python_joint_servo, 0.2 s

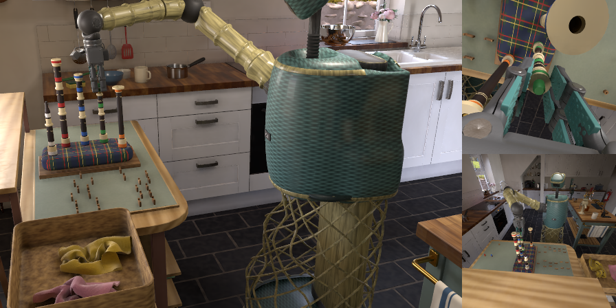R joints 134 40 52 90 123 88 31, 776 -278 299, -4 -3 -100, 11 -99 2, 25. Torso joints 587. Base. Camera 724 1599 741, -22 -91 -36, -97 23 1
arm.servo_j([2.346, 0.701, 0.908, 1.564, 2.142, 1.540, 0.538])
arm.gripper.move(0.025)
torso.move(0.587)
base.move(0.000, 0.000, 0.000)

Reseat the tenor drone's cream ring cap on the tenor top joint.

arm.servo_j([2.349, 0.716, 0.906, 1.589, 2.124, 1.510, 0.548])
arm.gripper.move(0.000)
